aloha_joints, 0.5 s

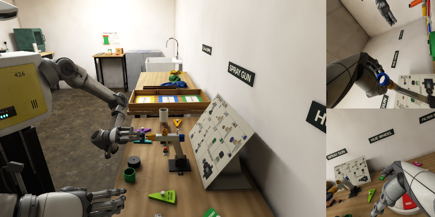R joints 37 51 -40 98 -87 28 -150, 616 -61 200, -8 84 -53, 97 18 13, 104, tips 9 -10 133, 25 112 135, 6 113 135, -11 113 131. L joints 10 51 -60 115 -89 -73 63, 513 252 162, 86 51 0, -37 63 -68, 35, tips 14 -24 134, 26 -76 135, 7 -76 135, -11 -46 60. Torso joints 707. Base. Camera 938 -295 596, -45 80 -40, 87 49 -1
[0.173, 0.896, -1.042, 2.007, -1.548, -1.281, 1.105, 0.34, 0.014, -0.024, 0.134, 0.026, -0.076, 0.135, 0.007, -0.076, 0.135, -0.011, -0.046, 0.060, 0.648, 0.894, -0.706, 1.714, -1.523, 0.490, -2.613, 1.00, 0.009, -0.010, 0.133, 0.025, 0.112, 0.135, 0.006, 0.113, 0.135, -0.011, 0.113, 0.131, 0.707, 0.000, 0.000, 0.000]

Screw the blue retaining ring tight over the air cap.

[0.198, 0.915, -1.019, 1.960, -1.524, -1.255, 1.159, 0.20, 0.016, -0.045, 0.128, 0.024, -0.065, 0.133, 0.006, -0.065, 0.132, -0.011, -0.046, 0.060, 0.648, 0.894, -0.706, 1.714, -1.523, 0.490, -2.612, 1.00, 0.009, -0.010, 0.133, 0.025, 0.112, 0.135, 0.007, 0.113, 0.135, -0.011, 0.113, 0.131, 0.707, 0.000, 0.000, 0.000]
